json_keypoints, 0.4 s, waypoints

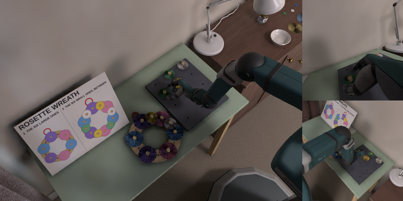R 682 164 862, 46 65 -60, 82 -58 0, 27, tips 16 18 124, 15 75 125, 6 43 74. Base. Camera 117 671 2132, 40 -28 -87, -59 -81 -1
{"arm": {"points": [626.4, 85.3, 934.3, 662.8, 177.2, 862.5, 700.9, 150.3, 862.4], "thumb": [15.5, 17.7, 124.3], "index": [15.2, 75.4, 125.5], "middle": [6.4, 43.3, 74.3]}, "base": [0.0, 0.0, 0.000]}

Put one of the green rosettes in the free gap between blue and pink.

{"arm": {"points": [640.0, 85.1, 921.7, 679.9, 174.6, 849.9, 711.2, 152.4, 849.9], "thumb": [15.6, 23.7, 124.3], "index": [15.2, 68.4, 125.5], "middle": [6.4, 43.3, 74.5]}, "base": [0.1, 0.0, 0.000]}
